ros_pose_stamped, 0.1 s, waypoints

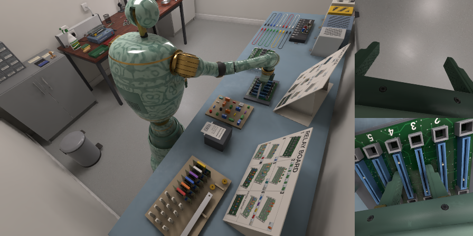R 469 -529 852, 0 1 -100, 100 3 0, 39. L 399 104 705, 0 0 -100, 0 100 0, 110. Base. Camera -504 -683 1697, 45 46 -77, 57 -81 -15
right_pose: {position: {x: 0.4695, y: -0.5287, z: 0.8525}, orientation: {x: -0.695, y: -0.719, z: -0.004, w: 0.002}}
right_gripper: {position: 0.0390}
left_pose: {position: {x: 0.3992, y: 0.1040, z: 0.7051}, orientation: {x: 0.000, y: -1.000, z: -0.001, w: 0.001}}
left_gripper: {position: 0.1100}
base: {forward: 0.0000, left: 0.0000, turn_left: 0.000}

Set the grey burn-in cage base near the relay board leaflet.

right_pose: {position: {x: 0.4669, y: -0.5307, z: 0.9439}, orientation: {x: -0.634, y: -0.773, z: -0.003, w: -0.002}}
right_gripper: {position: 0.0287}
left_pose: {position: {x: 0.3981, y: 0.1051, z: 0.7058}, orientation: {x: 0.000, y: -1.000, z: 0.000, w: 0.000}}
base: {forward: 0.0000, left: 0.0002, turn_left: 0.000}
